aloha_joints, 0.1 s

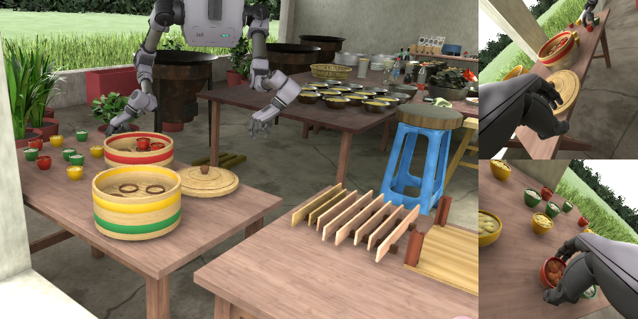R joints -45 17 107 -28 -65 105, 142 -449 43, 0 0 -100, 18 -98 0, 65, tips 15 6 125, 24 86 126, 5 87 126, -11 40 66, -27 38 59. L joints 34 -5 72 34 -102 -78, 557 129 188, -2 0 -100, -1 100 0, 32, tips 15 -23 124, 23 -71 125, 5 -70 125, -11 -40 66, -27 -38 59. Torso joints 528. Base. Camera 2191 -337 711, -91 22 -35, 21 98 5
[0.596, -0.080, 1.254, 0.597, -1.787, -1.359, 0.34, 0.015, -0.023, 0.124, 0.023, -0.071, 0.125, 0.005, -0.070, 0.125, -0.011, -0.040, 0.066, -0.027, -0.038, 0.059, -0.788, 0.293, 1.868, -0.489, -1.132, 1.830, 0.68, 0.015, 0.006, 0.125, 0.024, 0.086, 0.126, 0.005, 0.087, 0.126, -0.011, 0.040, 0.066, -0.027, 0.038, 0.059, 0.528, 0.000, 0.000, 0.000]

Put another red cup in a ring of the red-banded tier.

[0.596, -0.080, 1.254, 0.598, -1.787, -1.359, 0.34, 0.015, -0.024, 0.124, 0.023, -0.071, 0.125, 0.005, -0.071, 0.125, -0.012, -0.040, 0.065, -0.027, -0.037, 0.059, -0.775, 0.283, 1.835, -0.501, -1.110, 1.835, 0.42, 0.015, 0.017, 0.125, 0.023, 0.076, 0.126, 0.005, 0.076, 0.126, -0.011, 0.040, 0.066, -0.027, 0.038, 0.059, 0.528, 0.000, 0.000, 0.000]
